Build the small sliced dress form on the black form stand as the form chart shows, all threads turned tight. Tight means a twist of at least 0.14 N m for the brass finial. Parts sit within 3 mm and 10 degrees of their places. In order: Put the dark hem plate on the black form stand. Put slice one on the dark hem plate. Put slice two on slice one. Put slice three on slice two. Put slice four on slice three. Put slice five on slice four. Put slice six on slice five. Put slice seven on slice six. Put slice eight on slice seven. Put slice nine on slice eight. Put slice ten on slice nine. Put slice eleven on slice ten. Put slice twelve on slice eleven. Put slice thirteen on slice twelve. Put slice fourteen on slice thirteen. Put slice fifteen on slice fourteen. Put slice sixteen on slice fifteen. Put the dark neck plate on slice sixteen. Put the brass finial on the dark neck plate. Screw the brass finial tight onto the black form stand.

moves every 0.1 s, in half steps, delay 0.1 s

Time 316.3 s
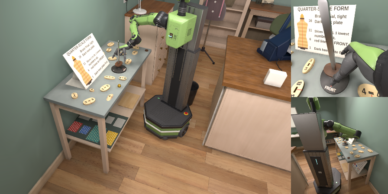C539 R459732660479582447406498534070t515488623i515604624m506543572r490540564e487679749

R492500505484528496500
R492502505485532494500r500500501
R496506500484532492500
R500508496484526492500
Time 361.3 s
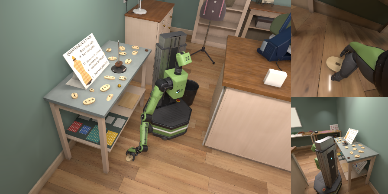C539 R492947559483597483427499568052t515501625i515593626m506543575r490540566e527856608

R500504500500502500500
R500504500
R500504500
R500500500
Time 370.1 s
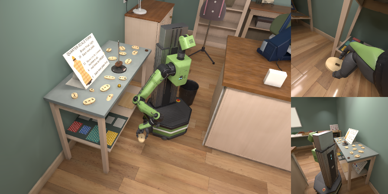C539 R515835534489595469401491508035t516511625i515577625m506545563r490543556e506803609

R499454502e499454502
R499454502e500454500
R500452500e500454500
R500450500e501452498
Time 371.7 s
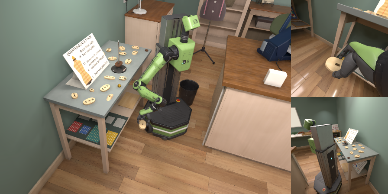C539 R515795534489595469401491508035t516511625i515577625m506545563r490543556e506763609

R500452500e500454500
R500452500e500454500
R500454500e500454500
R500456500e499454502
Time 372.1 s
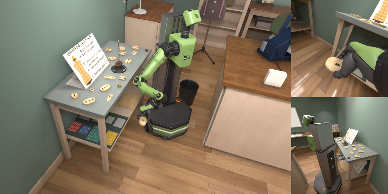C539 R515785534489595469401491508035t515511625i515577625m506545563r490543556e506753609

R499462502e500456504
R499470502e499464504
R500478500e499476502
R500484500e500486500
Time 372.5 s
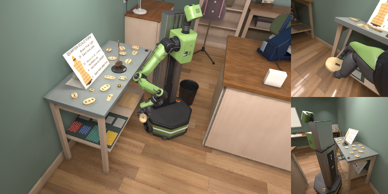C539 R515779534489595469401491508035t515511625i515577625m506545563r490543556e506746609

hold
hold
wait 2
R501496498
R501492498
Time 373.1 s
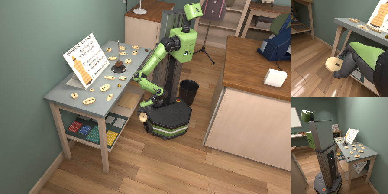C539 R515778534489595469401491508035t515511625i515577625m506545563r490543556e506745609

R500486500e500486500
R502478501e499476502
R501470503e499468502
R499462502e500464500
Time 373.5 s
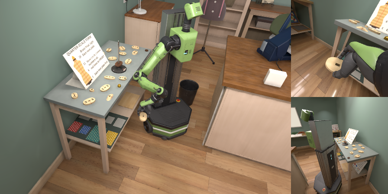C539 R515775534489595469401491508035t515511625i515577625m506545563r490543556e506741609

R500454500e498456499
R500446500e499452497
R500442500e499452497
R500446500e499452497
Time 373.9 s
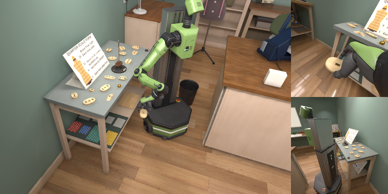C539 R515765534489595469401491508035t515511625i515577625m506545563r490543556e506731609

R500450500e500454500
R500454500e500454500
R500454500e500454500
R499450502e500452500
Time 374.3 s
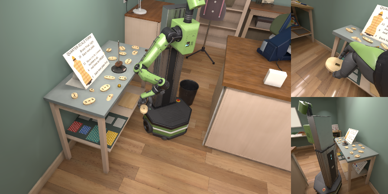C539 R515754534489595469401491508035t515511625i515577625m506545563r490543556e506721609

R499450502e498452499
R500450500e498452499
R500452500e500454500
R500450500e500454500
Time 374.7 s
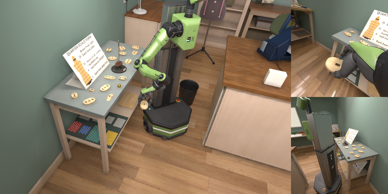C539 R515744534489595469401491508035t515511625i515577625m506545563r490543556e506711609

R500452500e500454500
R500450500e500452500
R499452502e500454500
R499452502e500452500
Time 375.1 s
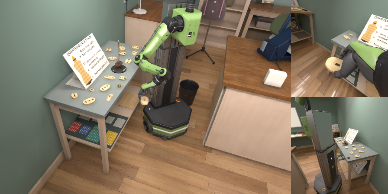C539 R515734534489595469401491508035t515511625i515577625m506545563r490543556e506701609

R500454500e500454500
R500452500e500454500
R500450500e498452499
R499450502e498452499
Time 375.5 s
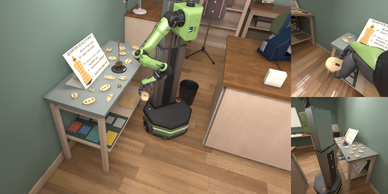C539 R515724534489595469401491508035t515511625i515577625m506545563r490543556e506691609

R500452500e500454500
R500452500e500454500
R500452500e500454500
R499452502e500454500
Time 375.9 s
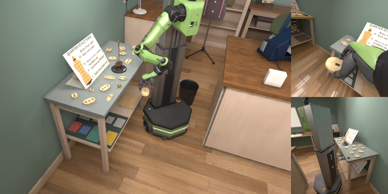C539 R515714534489595469401491508035t515511625i515577625m506545563r490543556e506681609

R499456502e499454502
R500464500e500458504
R500474500e501470503
R500484500e500482500
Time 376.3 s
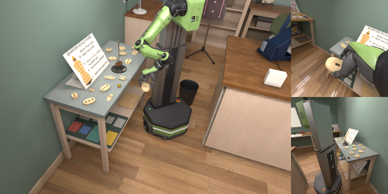C539 R515706534489595469401491508035t515511625i515577625m506545563r490543556e506672609

hold
hold
hold
hold
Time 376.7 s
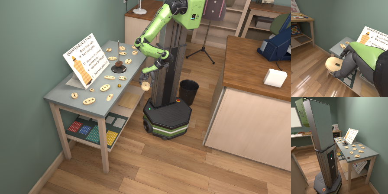C539 R515705534489595469401491508035t515511625i515577625m506545563r490543556e506672609

hold
B500500497
B500500491
B500500483
B500500476
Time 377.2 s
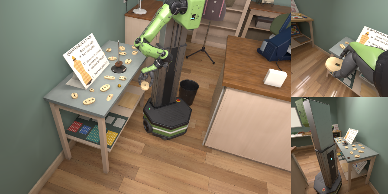C539 R512705536489595470401491510035t515511625i515577625m506545563r490543556e505672611

R499498502 B500500469
B500500462
B500500455
B500500449
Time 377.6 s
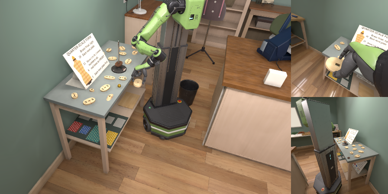C539 R498705545485595471402491520035t515511625i515577625m506545563r490543556e498672620

R499500502 B500500443
B500500438
B500500433
B500500428
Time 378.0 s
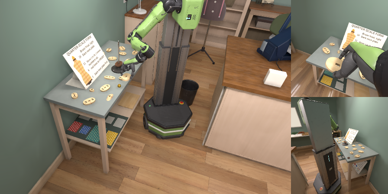C539 R476705562481595474407491537035t515511625i515577625m506545563r490543556e490672636

B500500424
B500500420
B500500417
R499498502 B500500415
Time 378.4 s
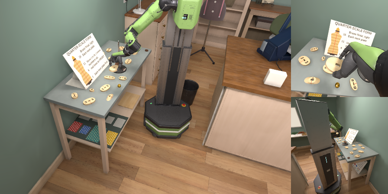C539 R453705590475595479418491557035t515511625i515577625m506545563r490543556e483672659

B500500414
B500500412
B500500410
B500500410
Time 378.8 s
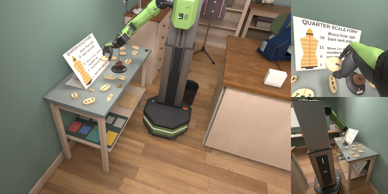C539 R436705627471595486435491575035t515511625i515577625m506545563r490543556e482672686

B500500411
R500500500500502500500 B500500413
B500500414
R502498501500500500500 B500500417
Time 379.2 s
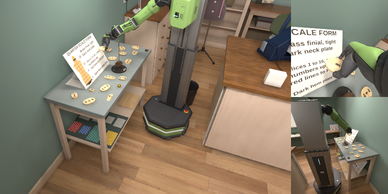C539 R428705666468595494457491590035t515511625i515577625m506545563r490543556e488672711

R502498501 B500500420
B500500424
B500500428
B500500432
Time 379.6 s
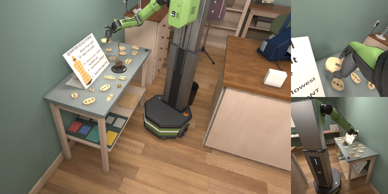C539 R430705702467595501477491597035t515511625i515577625m506545563r490543556e498672733

R501498498 B500500437
B500500442
B500500449
B500500456
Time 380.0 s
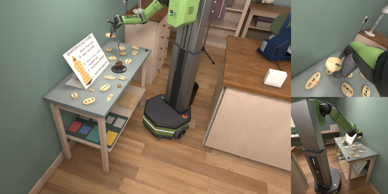C539 R436705728468595506494491599035t515511625i515577625m506545563r490543556e509672747

B500500462
B500500468
B500500475
R499500497 B500500483
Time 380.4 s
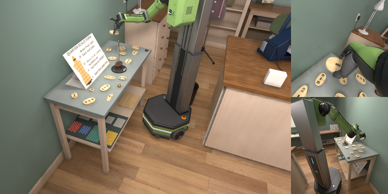C539 R442705742469595509503491600035t515511625i515577625m506545563r490543556e516672754

B500500490
hold
hold
hold
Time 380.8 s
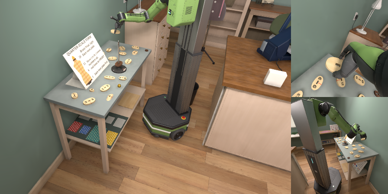C539 R443705744469595510505491599035t515511625i515577625m506545563r490543556e517672755

R495520513498508499500
R489542528497518497500
R484566541495528496500
R485576550495534496500
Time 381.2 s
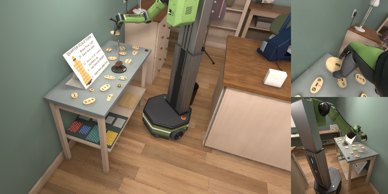C539 R441713749472595512516493598035t515511625i515577625m506545563r490543556e516673752

R488582553495538496500
R493580551497538497500
R498576549497536497500
R505574549498534499500
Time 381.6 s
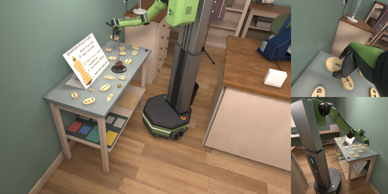C539 R439730760479596515542495591035t515511625i515577625m506545563r490543556e510675745

R509570542498534499500
R513564537498534499500
R512546524498526499500
R512532513498518499500
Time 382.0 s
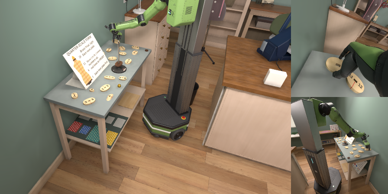C539 R441743768483597518561496579035t515511625i515577625m506545563r490543556e504674738

R506516507500510500500
R503504503
hold
hold
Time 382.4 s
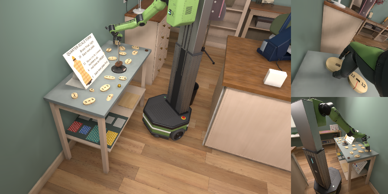C539 R442745769484597518565496576035t515511625i515577625m506545563r490543556e503674737

R500508500500498500500
R500518500497498501500
R502526501497498503500
R502528501497498503500
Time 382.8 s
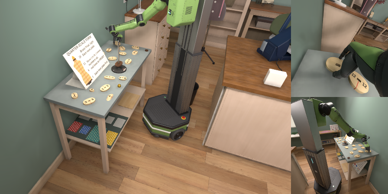C539 R442748769483597517564498577035t515511625i515577625m506545563r490543556e502674736

R503524499
R501516498497500501500
R498508499
hold
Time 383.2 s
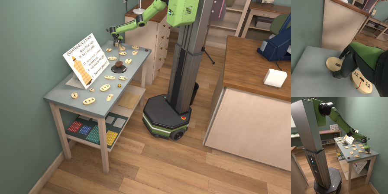C539 R442752769481597515564500577035t515511625i515577625m506545563r490543556e502674735

hold
Rt500510499i500492499
Rt500503500i500497500
Rt500499500i500501500
R503498499t500498500i500502500
R504484495503500497500t500497500i500503500
R507466494506500496500t500496500i500504500
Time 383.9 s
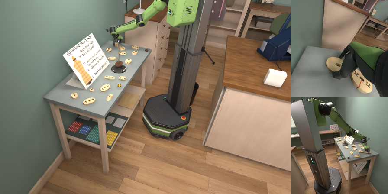C539 R443751768482597516563499577039t515509625i515580625m506545563r490543556e502674735

R507450494508494497500t500489500i500513500m500499505r500498504
R507446494508488495500t500493500m500498507r500499505
R501462498505476493500m500498507r500499506
R493482506500468494500m500500506r500499506
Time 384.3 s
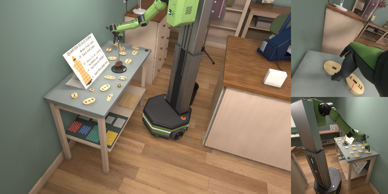C539 R444741767484597519556494583052t515501625i515592625m506543569r490542561e508675741

R490496509498462493500m500500505
R488498508498460493500r500499503
R491498507499460491500
R492500505499462491500r500500501
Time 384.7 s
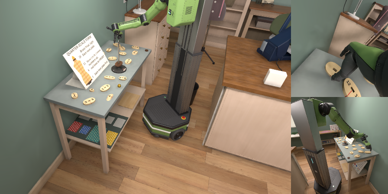C539 R442740769485598513531492595052t515501625i515593625m506543574r490540565e512675746

R490500505499462491500
R490500505501462492500
R492500503502462490500
R493502502502462490500
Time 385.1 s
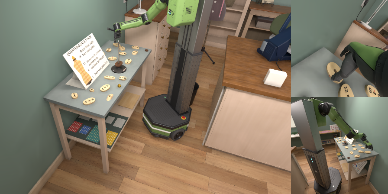C539 R440740770489599510504490599052t515501625i515593625m506543574r490540566e516674750

R493500502504460491500
R495500502504460491500
R493500502505462491500
R496500500505462491500
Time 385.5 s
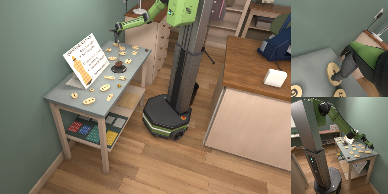C539 R439741770493599511475488596052t515501625i515593625m506543574r490540566e519673754

R496500499505462491500
R496500499506462490500
R496500499508462490500
R496500499508462490500
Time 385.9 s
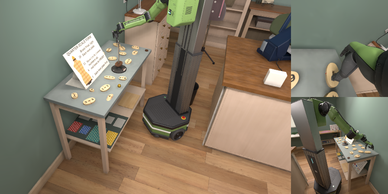C539 R438740770496599514449486585052t515501625i515593625m506543574r490540566e522672758

R498502499508462490500
R498500499509464493500
R501500498509464493500
R501500498510464491500
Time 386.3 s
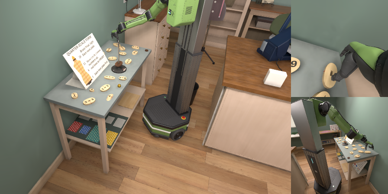C539 R438741771498598520428485567052t515501625i515593625m506543574r490540566e524670762

R499500497509470493500
R499500497506478496500
R501500498503488499500
hold
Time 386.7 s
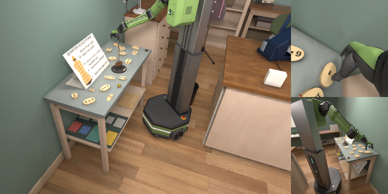C539 R438741770498597524417485553052t515501625i515593625m506543574r490540566e526668764

hold
hold
R500498500
R500486500e499488497
R500470500e499472497
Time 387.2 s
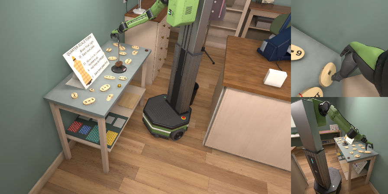C539 R438740770498597524417485553052t515501625i515593625m506543574r490540566e526667764

R501454498e500458500
R501446498e500452504
R500442500e500448504
R499446502e499450502
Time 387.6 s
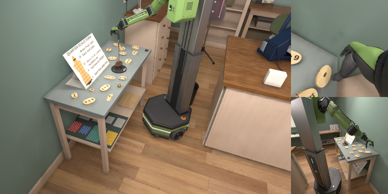C539 R438729770497597524417484553052t515501625i515593625m506543574r490540566e526657764

R500450500e500452500
R500452500e500454500
R500452500e500454500
R500450500e500454500
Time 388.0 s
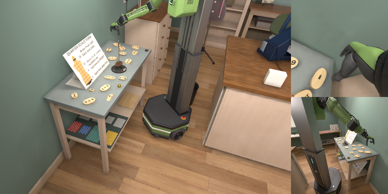C539 R438719770497597524417484553052t515501625i515593625m506543574r490540566e526647765

R500454500e500454500
R500462500e500458496
R502476501e500472494
hold
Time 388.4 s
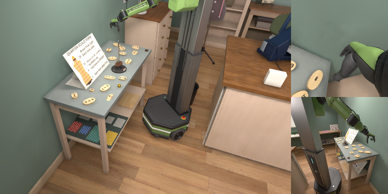C539 R438711770498597524417485553052t515501625i515593625m506543574r490540566e526639764

hold
hold
hold
R498504499503492497500
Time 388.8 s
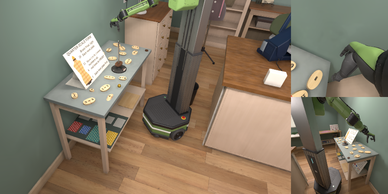C539 R438711770498597524417485553052t515501625i515593625m506543574r490540566e526639764

R496508499504482495500
R494514498507474494500
R494518498507468494500
R494520498509464493500
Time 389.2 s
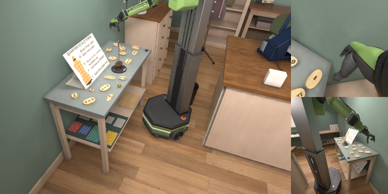C539 R437714770497596528408487538052t515501625i515593625m506543574r490540566e526639763

R496520499509464493500
R497520497510466495500
R499520497510466495500
R501520498512464496500
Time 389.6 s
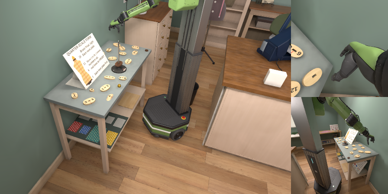C539 R436718770494594534402489513052t515501625i515593625m506543574r490540566e527640763

R501520498511464498500
R501520498511466498500
R503520497513466499500
R503520497513466501500
